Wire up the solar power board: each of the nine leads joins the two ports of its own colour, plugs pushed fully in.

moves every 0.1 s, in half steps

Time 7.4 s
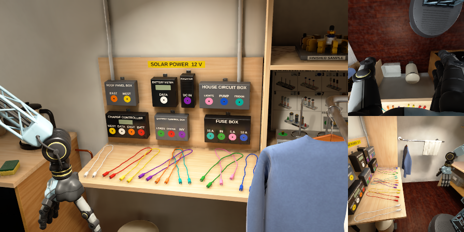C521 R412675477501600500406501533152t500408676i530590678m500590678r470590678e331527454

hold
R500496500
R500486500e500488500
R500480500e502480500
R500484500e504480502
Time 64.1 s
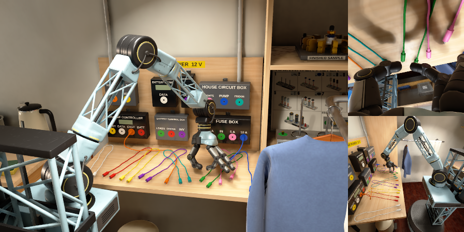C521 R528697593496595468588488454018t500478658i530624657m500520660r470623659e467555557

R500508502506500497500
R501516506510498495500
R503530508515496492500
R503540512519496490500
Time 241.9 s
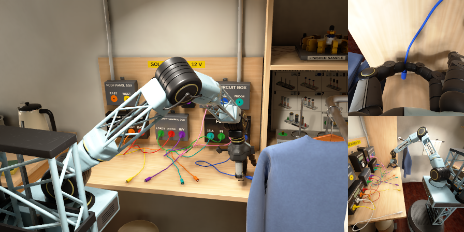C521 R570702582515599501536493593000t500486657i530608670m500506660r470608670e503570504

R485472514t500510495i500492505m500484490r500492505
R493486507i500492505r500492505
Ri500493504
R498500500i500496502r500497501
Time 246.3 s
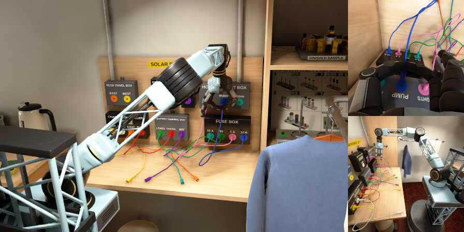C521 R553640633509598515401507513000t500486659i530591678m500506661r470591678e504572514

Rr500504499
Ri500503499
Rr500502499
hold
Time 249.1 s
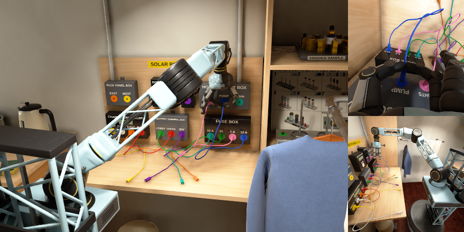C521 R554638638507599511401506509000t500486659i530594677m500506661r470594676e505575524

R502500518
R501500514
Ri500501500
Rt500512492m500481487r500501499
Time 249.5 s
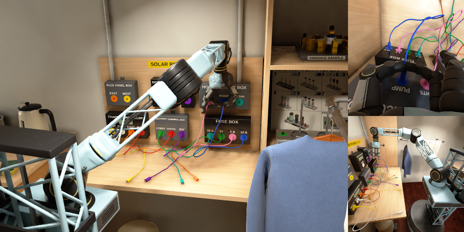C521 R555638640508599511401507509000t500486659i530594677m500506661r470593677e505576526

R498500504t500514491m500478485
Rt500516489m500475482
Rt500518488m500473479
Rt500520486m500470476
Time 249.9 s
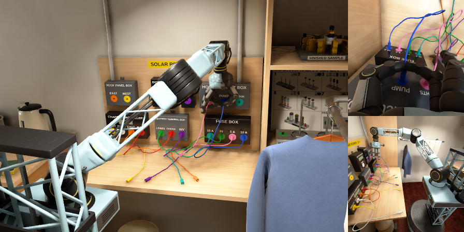C521 R555638640508599511401507509000t500487659i530594677m500506661r470594676e504576526

Rt500522485m500468473
hold
hold
R498498504504498500500m500467473
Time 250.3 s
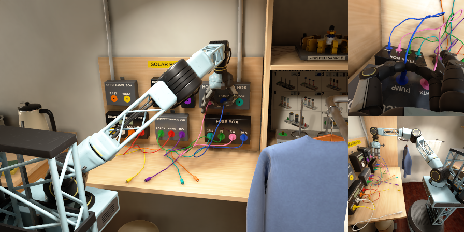C521 R555638640508599511401507509000t500487659i530594677m500506661r470594676e504576526

R496498504508498499500
R496498504510498499500
R497500506510500499500
R499502512508500499500
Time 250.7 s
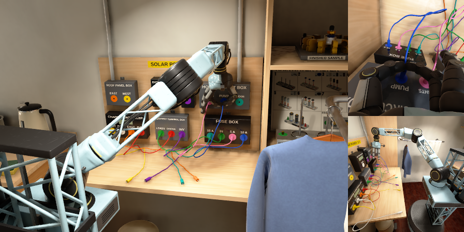C521 R554638641508598517401507509000t500487659i530594677m500506661r470594676e505575523

R499500514506500499500e508510495
R502498518e506512503
R502500518t500519486i500501499m500469476
R502500518t500517488i500502499m500472479r500502499
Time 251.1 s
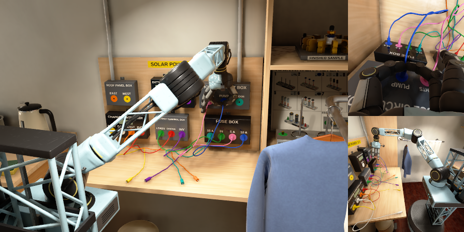C521 R555638643509598518401507509000t500487659i530595676m500506661r470594676e506576523

R499500514t500516489i500504498m500474481r500504498
R499498514t500514491i500506497m500478485r500506497
Rt500512493i500507496m500481488r500507497
R497500514502498500500t500509494i500508496m500484490r500508496
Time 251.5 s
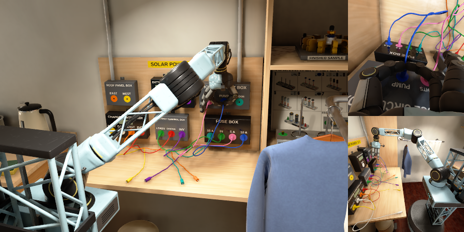C521 R555638643509598519401507509000t500487659i530601673m500507662r470601673e506577523

Rt500507496i500508495m500488493r500508496
Rt500505497i500509495m500491495r500509495
Rt500505497i500509494m500492496r500509494
Ri500508495r500508495
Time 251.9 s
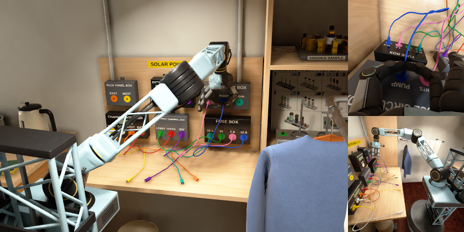C521 R555638643509598519401507508000t500486659i530611667m500507662r470611667e506577523

Ri500506496r500506496
R499500514500500500500i500504497r500504497
Ri500503498r500502498
hold
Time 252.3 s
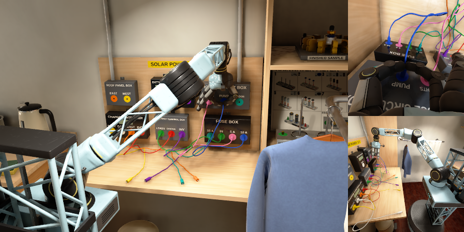C521 R555638643509598519401507509000t500486659i530617663m500507662r470616664e506577523

Rr500502499
R497500512t500504497i500501499m500494496r500502499
R495500507t500499498i500503497m500501498r500504497
R494500505t500494499i500506495m500510498r500506495
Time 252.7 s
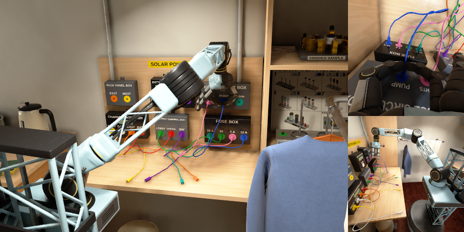C521 R555638643509598519401507508000t500485659i530618662m500507660r470619662e506576522

R496500500t500492500i500507494m500512499r500506494
R497494494t500493499m500512500
R496484484t500495499r500502498
R493472475t500498499m500503500
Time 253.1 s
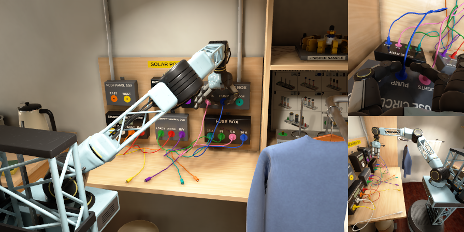C521 R554637642509598519401507508017t500478658i530624657m500519660r470624657e505575521

R490466465
R480458446500510502500t500501500
R468452425502526502500e464444423
R455458416504544504500
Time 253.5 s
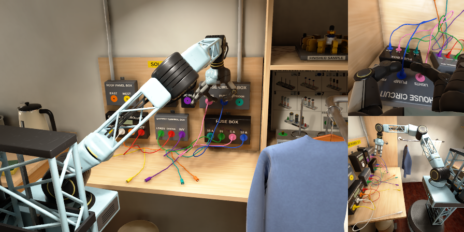C521 R550628629511598519402507520018t500478658i530625657m500520660r470625657e501567511

R450476421504560504500
R447494435502570504500
R446504447502574504500
R449508453504574504500e418434484
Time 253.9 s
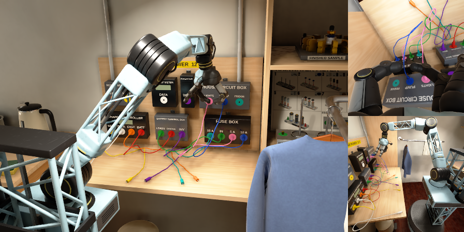C521 R539627617517597516423503563018t500478658i530625657m500520660r470625657e485551500

R453514455504574502500e419440492
R453516457502574502500e418444504
R454516460502576500500e415448515
R454518462502576500500e418454520
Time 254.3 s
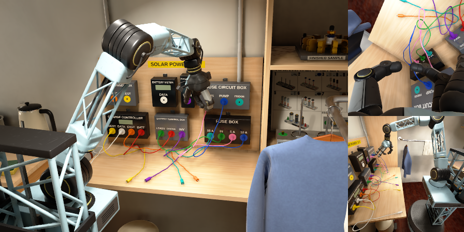C521 R530630608524597508465501594018t500478658i530625657m500520660r470625657e468539500

R454522462502574500500e424460524
R456524464502574498500e430466527
R456526464502574498500e441474528
R454526466502574498500e451480527
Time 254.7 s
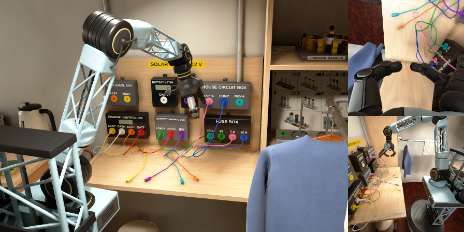C521 R521635601526596497517499599018t500478658i530625657m500520660r470625657e453532505

R454528466502574498500e460486526
R455532468502574498500e470492525
R457536468500576496500e480496524
R457540468500576496500e490498523
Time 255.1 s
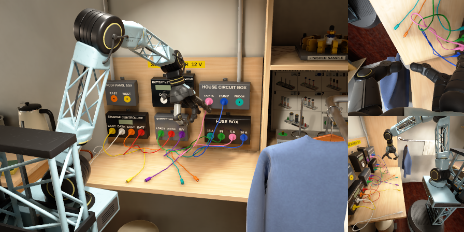C521 R512642594524596484564497577018t500478658i530625657m500520660r470625657e446530510

R457544468500574496500e498500522
R457554470500574496500e510506521
R457570472497574494500e525512526
R466592481498562496500e543520532
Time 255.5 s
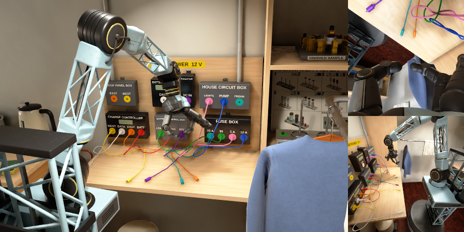C521 R503654588516595474593494535018t500478658i530625657m500520660r470625657e447531514

R477614492498540496500e566530537
R492628503500520498500e581542542
R499634510e587550545
R501626512e579552546
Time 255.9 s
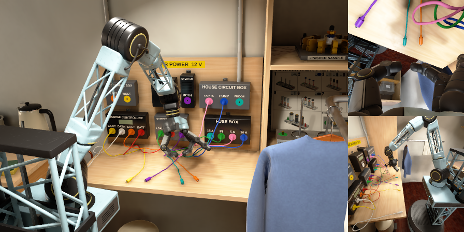C521 R501680588513595471597493522018t500479658i530625657m500520660r470625657e463539523

R501612512e569550545
R501586510e550540535
R501556506
R500530502
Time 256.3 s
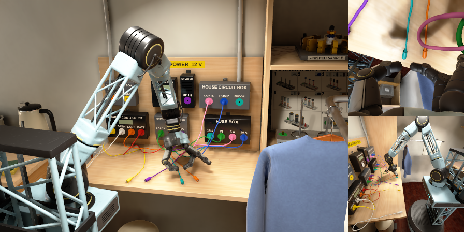C521 R502696590513595471597493523018t500479658i530625657m500520660r470625657e474547531

R500514502
hold
R502502500
hold
R500500498
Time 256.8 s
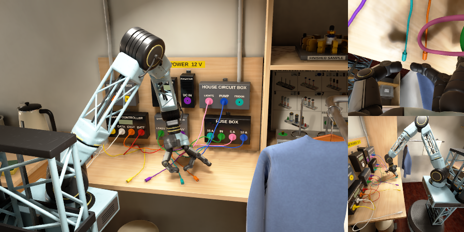C521 R502697590514595471597493523018t500479658i530625657m500520660r470625657e475548532

hold
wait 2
R500500502
hold
hold
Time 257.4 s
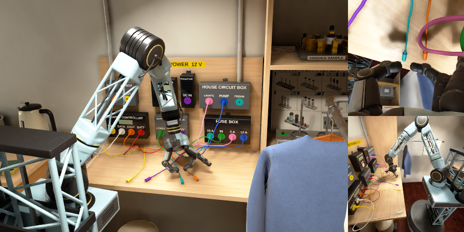C521 R502697590514595471597493523018t500479658i530625657m500520660r470625657e475548532

hold
hold
R500508504504502502500
R501518508510502503500
R499534510519502504500
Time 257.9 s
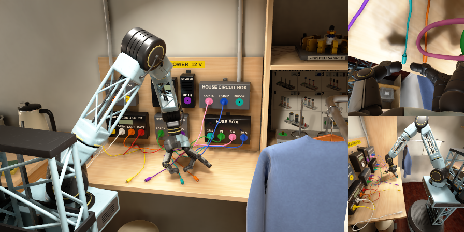C521 R502699591512596475597493522018t500479658i530625657m500520660r470625657e476549531

R497542512523504506500
R499542510521504504500e525514485
R501538506514502503500
R500532502
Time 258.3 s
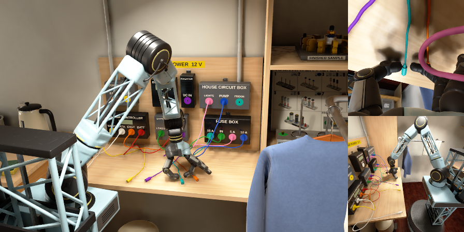C521 R502708593509599487598493519018t500479658i530625657m500520660r470625657e480551529

R500524500
R500514500
hold
Rt500499502
Rt500501502m500497500
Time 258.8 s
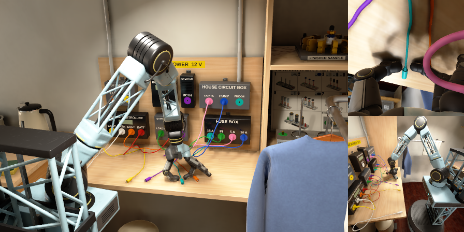C521 R502710593509599487598493519017t500479656i530625657m500520660r470625657e481552530

Rt500503501m500495500
hold
Rm500495500
R502504498t500502502m500496501
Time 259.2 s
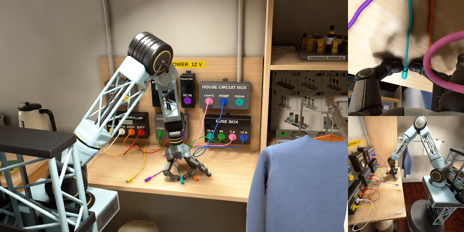C521 R502710593509599487598493519010t500482656i530625657m500515660r470625657e481552530

Rt500502502m500496501
Rt500502501m500495500
Rt500503501m500495500
Rt500503501m500495500
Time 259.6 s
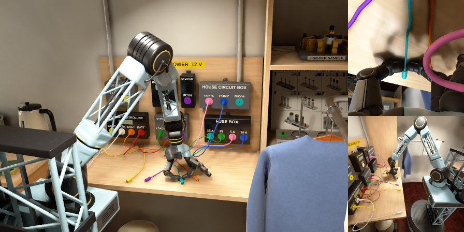C521 R502710593509599487598493519003t500484657i530625657m500510660r470625657e481552530

R502504500500500500500t500498501m500500501
Rt500506497i500497503m500488493r500497503
R500506500t500513492i500494505m500477484r500493506
Rt500519488i500493506m500470476r500493506
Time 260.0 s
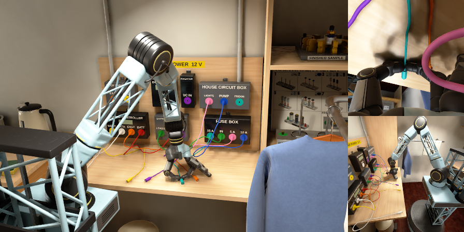C521 R502710593509599488598494519000t500485656i530623659m500507659r470622659e481552529

Ri500492506m500471478r500492506
R500496500i500492506r500492506
R500486500t500516491i500492506m500475482r500492506
R500474500t500515492i500492505m500477484r500492505
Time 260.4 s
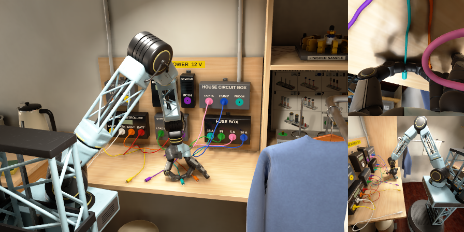C521 R502709593509599488598493519000t500487656i530614665m500506659r470613666e481552529

R500460502t500513493i500492505m500480487r500492505
R500456504t500510495i500492505m500484490r500492505e482482480
R501460506t500508496i500492505m500487493r500492505e484484482
R500472504t500506497i500492504m500491495e489490487
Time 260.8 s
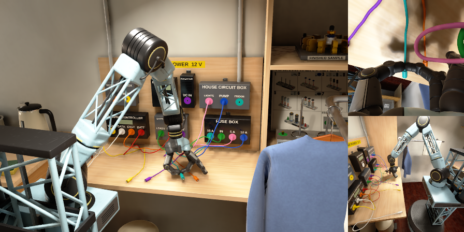C521 R502701594509599488598493519000t500486658i530605671m500506660r470604672e477548526

R500484502t500504498i500498501m500494497r500499500e495494494
Ri500505497m500495497r500506496
Ri500509495m500494496r500508495
hold
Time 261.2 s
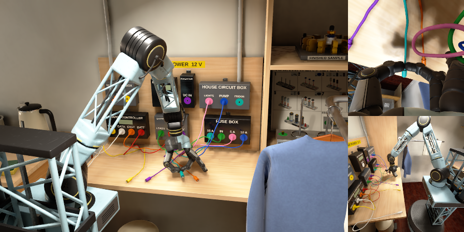C521 R502699594509599487598493519000t500485659i530605671m500507661r470605671e476547525

Rt500506497m500492495r500504498
Ri500501500m500491495r500501499
Rt500507496i500499501m500490494r500499500
R500500498i500497502r500498501
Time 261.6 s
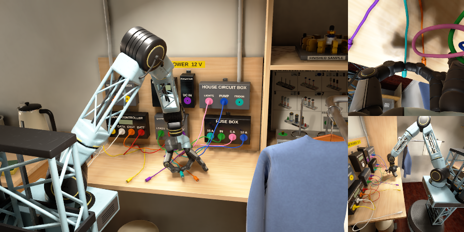C521 R502699594509599487598493519000t500485659i530609669m500507660r470608669e476547525

Rt500508496m500489494r500497502
Rt500508495i500497502m500488493r500497502
Rt500509495i500496502m500487492r500496502
Ri500496502r500496502
R500498500i500496502m500486491r500496502
R500486500t500510494i500496502m500485491r500496502
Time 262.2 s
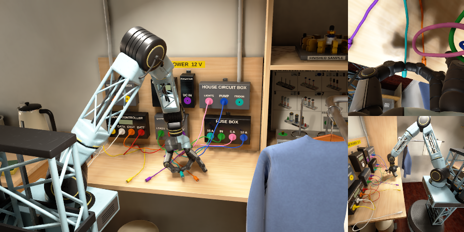C521 R502699594509599487598493519000t500486659i530603672m500507661r470603672e476547525

R498468498i500495502m500484490r500495503
R497440494t500511494i500495502r500495503
R497416492i500496502r500496502e450462461
R499394490t500512493i500497502m500482489r500497501e437456452
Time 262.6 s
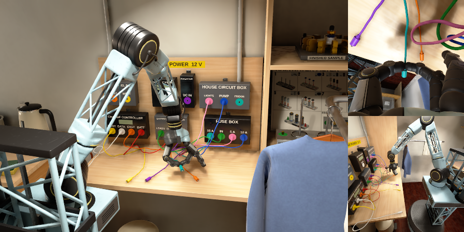C521 R501688593509599488598493519000t500486659i530597675m500507661r470597675e469542520

R499382488i500499501m500481488e427454453
R499376488t500513492i500501500m500481487r500501499e419454458
R501376490498498500500i500503498m500480487r500504498e422460464
R516384498498480502500t500514491i500504498m500479486r500505498
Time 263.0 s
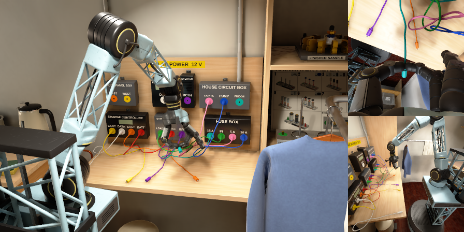C521 R501664591510599488598493520000t500486659i530597675m500507661r470597675e453533512

R535396506496460504500i500505497m500479485r500506498
R550418515496444504500i500505498m500478485r500505498
R556436516494438505500t500515490m500477484e528510483
R556452518496434502500e542516482
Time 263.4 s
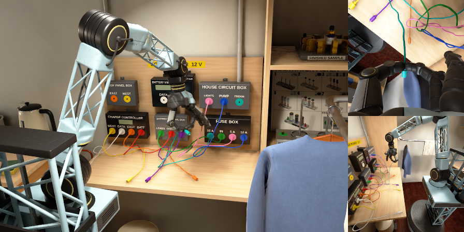C521 R509646593512599489586495551000t500486659i530603672m500507661r470603673e451532507

R558460518496434502500t500516490m500476483
R558466518496434500500t500516489i500499500m500475482r500499500
R556468518496434500500
R556472518498434500500t500517489i500499500m500474481e550524481
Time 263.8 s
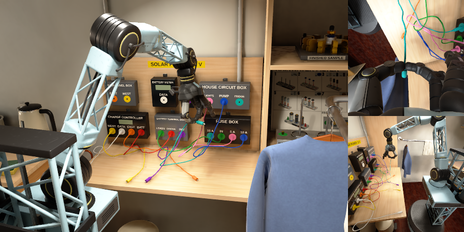C521 R521639597515599493554498584000t500486659i530602673m500507661r470602673e460535504

R556474518498436500500t500517488i500499501m500473480r500499501e556528478
R556478520498436498500t500518488i500498501r500498501e556532480
R557478522498434498500m500472479
R554478521498434498500t500519487i500497501m500472478r500498501
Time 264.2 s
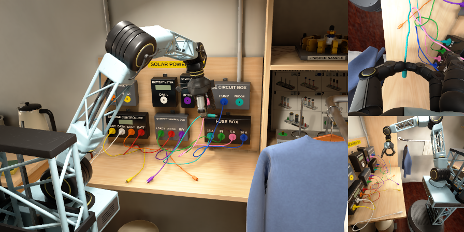C521 R532634601517599498511500599000t500487659i530601673m500507661r470600673e471542500

R556480520498434498500m500471478r500498501
R555482523498434498500i500498501m500470477e559542486
R555484525500434498500t500520486m500470476r500498501e563546488
R557486522500436498500i500498501m500469475r500498501e561548492
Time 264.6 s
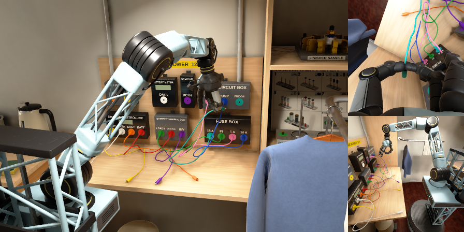C521 R543630606517599505465501594000t500487659i530599674m500507661r470599674e483550498

R557488522500436496500t500521485i500498501r500498501e558550498
R557490526500434496500i500498501m500468474r500498501e557554502
R557492528500434496500i500498501r500498501e557556508
R558496532500434496500i500498501r500498501e558558516
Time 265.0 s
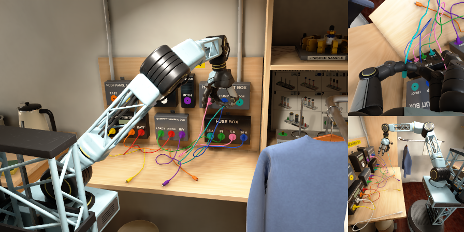C521 R555628611515598511427503569000t500487659i530597675m500507661r470597675e495561498

R558500536500434496500r500498501e557562524
R561510544501434494500e554566535
R560522552501438494500e551570545
R548542559501454494500e544564554
